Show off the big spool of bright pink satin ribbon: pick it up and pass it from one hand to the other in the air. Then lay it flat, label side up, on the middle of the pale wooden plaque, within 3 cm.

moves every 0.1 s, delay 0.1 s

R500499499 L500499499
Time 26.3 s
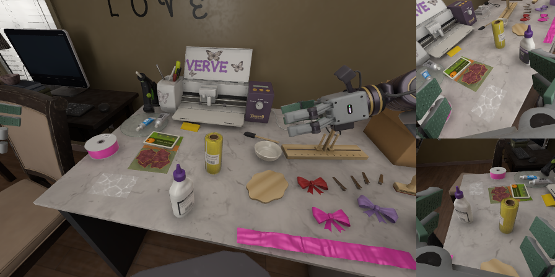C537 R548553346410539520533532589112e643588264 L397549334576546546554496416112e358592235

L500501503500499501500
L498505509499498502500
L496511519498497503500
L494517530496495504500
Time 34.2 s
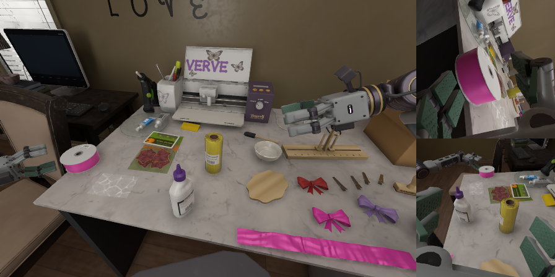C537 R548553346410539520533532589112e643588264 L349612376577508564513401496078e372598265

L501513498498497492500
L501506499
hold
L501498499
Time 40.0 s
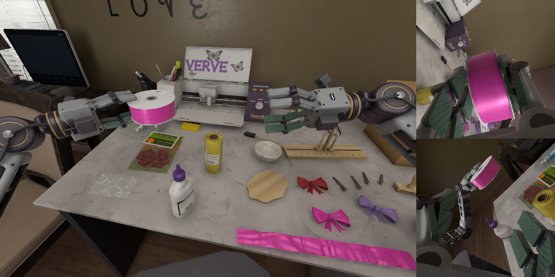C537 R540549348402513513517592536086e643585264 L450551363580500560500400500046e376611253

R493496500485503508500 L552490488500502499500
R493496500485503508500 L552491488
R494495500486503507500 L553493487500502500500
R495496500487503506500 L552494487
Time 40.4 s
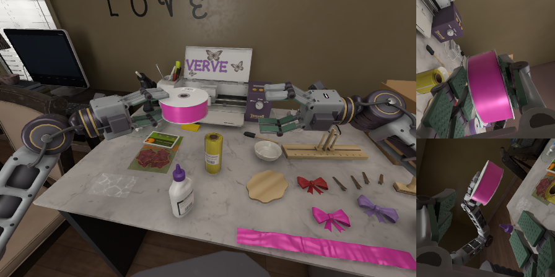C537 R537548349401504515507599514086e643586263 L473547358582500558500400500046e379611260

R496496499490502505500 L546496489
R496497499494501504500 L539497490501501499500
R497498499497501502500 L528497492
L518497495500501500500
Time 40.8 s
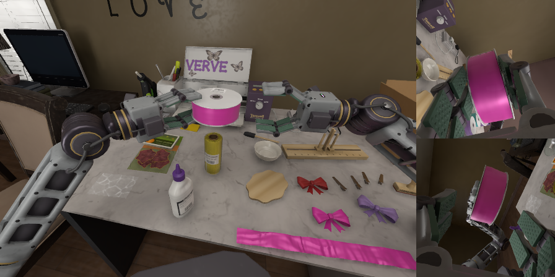C537 R535547349402500517500600500086e643586262 L492546354583500556500400500046e387612269

L509498497
hold
hold
hold
hold
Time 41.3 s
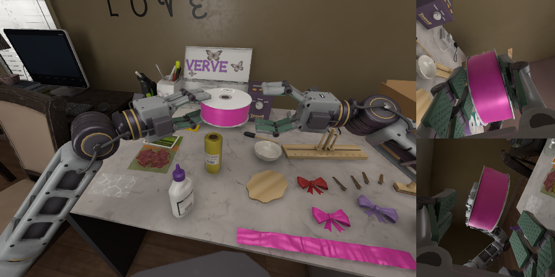C537 R535547349402500518500600500086e643586262 L495546353583500556500400500046e390612271

R500498498
R499497497 L498499499
L497499499
hold
R499498498
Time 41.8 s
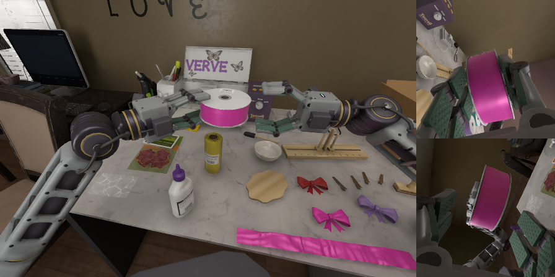C537 R535547349402500518500600500086e643586262 L495546353583500556501400500046e390612271

hold
hold
R496499499
R492499500
R488499501
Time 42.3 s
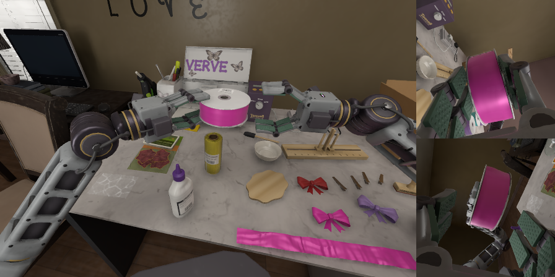C537 R534547349402500518500600500086e643585262 L495546353583500556500400500046e390612271

R485500501
R483500502
R483500502
R486500501e502481511
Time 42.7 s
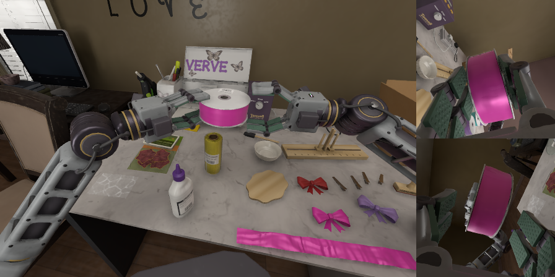C537 R529547350402500517500600500086e644581266 L495546353583500556500400500046e390612271

R489500500
R493499500
hold
hold
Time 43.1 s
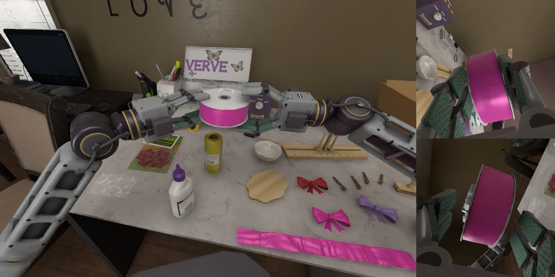C537 R524548351402500518500600500086e645575269 L495546353583500556500400500046e390612271

R500499498500500500460
R500499497500500500460
R499498498500500500460
R499498498500500500461
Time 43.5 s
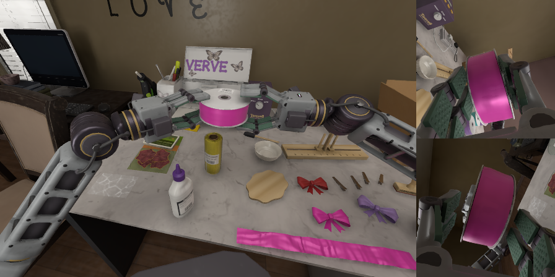C537 R524548352402500518500600500068e645575269 L495546353583500556500400500046e390612271

hold
hold
hold
hold
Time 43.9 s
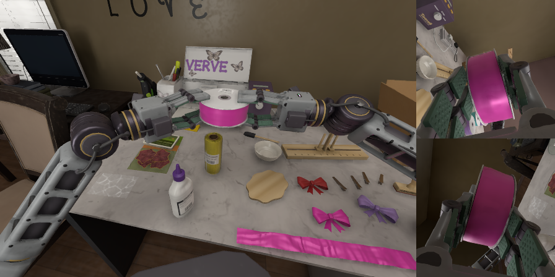C537 R524548352402500518500600500046e645575269 L495546353583500556500400500046e390612271

L499499499500500500532
hold
hold
hold
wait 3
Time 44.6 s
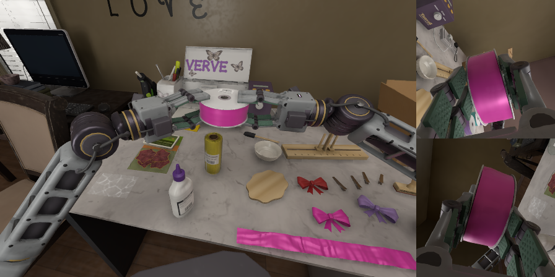C537 R524548351402500518500600500046e645575269 L495546353583500556500400500052e390612271

hold
hold
hold
L497498497
L492498493
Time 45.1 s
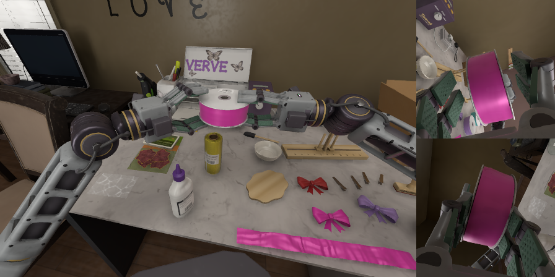C537 R524548352402500518500600500046e645575269 L495546353583500556501400500078e390612271

R502499498 L485498488
R507501497500501499500 L477497483
R514505496499502497500 L471496480
R523509495499504496500 L469493478
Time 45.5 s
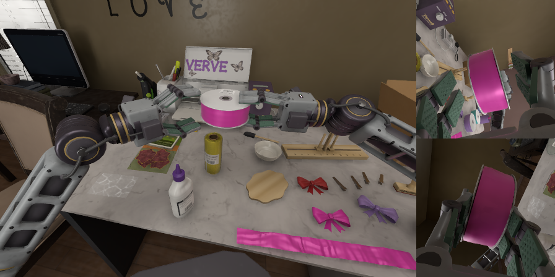C537 R525548351402501518500600500046e645576268 L489546349583500556500400500079e385612266

R532512495498505495500 L472492480
R540517495498506493500 L479493485
R544521496498507492500 L487495491
R544525496497508492500 L494497496
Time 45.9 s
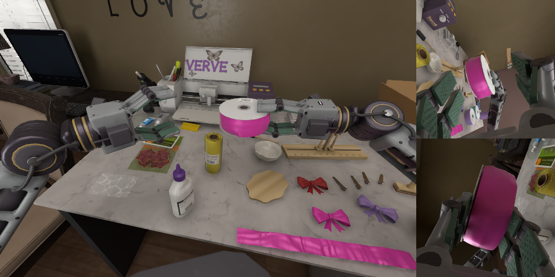C537 R539554350404509525509600497046e644587256 L478544342583501556501400500078e377611257

R540530496497508491500
R535535496497508491500
R528540496497508491500e494506468
R519545497497508491500
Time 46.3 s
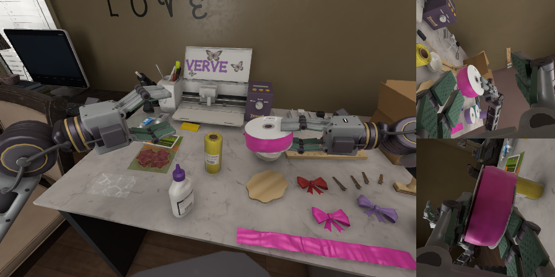C537 R555566349409521535519598491046e640595241 L476544341583501556501400500078e376611255

R512547498497508491500
R507546498497506493500
R504543498498504495500
R503538499499503497500
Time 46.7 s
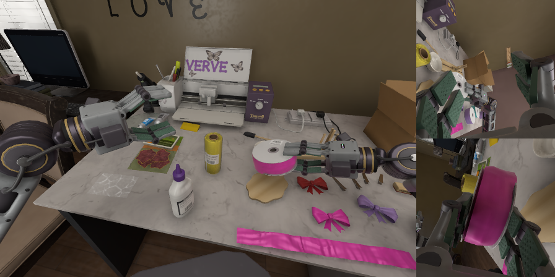C537 R563588348417535545530594483046e638596229 L476544341583501556501400500078e376611256

R502531499
R500521499 L499498498
R499512499
R499504499
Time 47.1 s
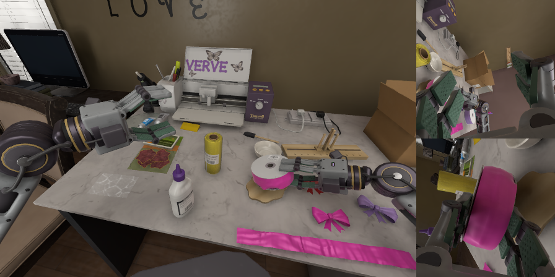C537 R564603348419537546532593481046e635598225 L476544341583501556501400500078e376611256

hold
R500498498
hold
R499499499
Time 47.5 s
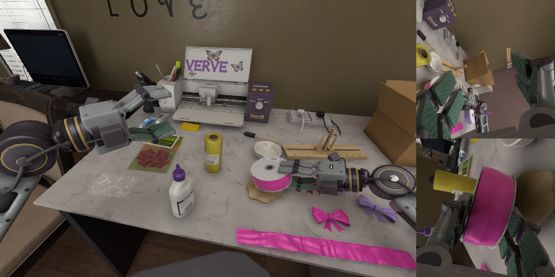C537 R564605348420537546532593481046e635598225 L476543341583501556501400500078e376610256

R498501500
R498502500
R498503500e503497502
R498503500
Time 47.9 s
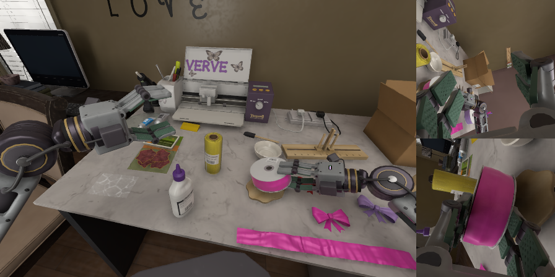C537 R564606348420537546532593481046e635598225 L476543341583501556501400500078e376610256

R499503499
R499502499
R499501499
R500501499
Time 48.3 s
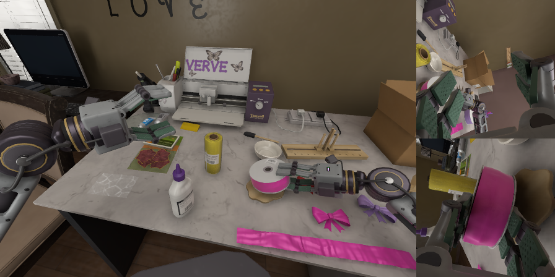C537 R563607348420537546532593481046e636597225 L476543341583501556501400500078e376610256

R500501499
R499501498
R499501498
R499502499
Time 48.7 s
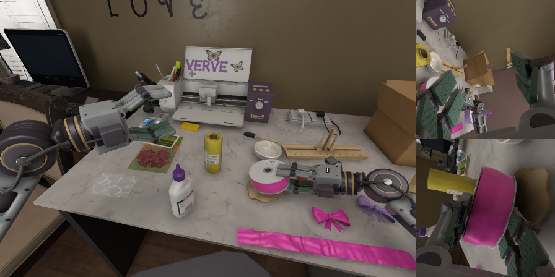C537 R563608349419537546532593482046e635598225 L476543341583501556501400500078e376610256

R499498499500500500500
R499498499499500499500
hold
hold
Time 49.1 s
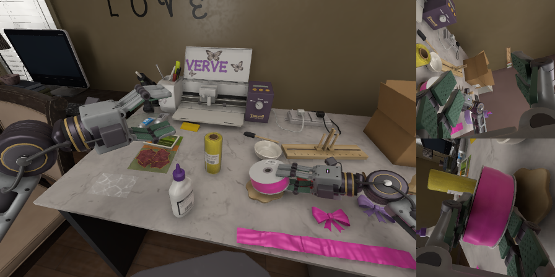C537 R563609349419537547531593481046e635598225 L476543341583501556501400500078e376610256

hold
hold
R499498499500500499529
hold
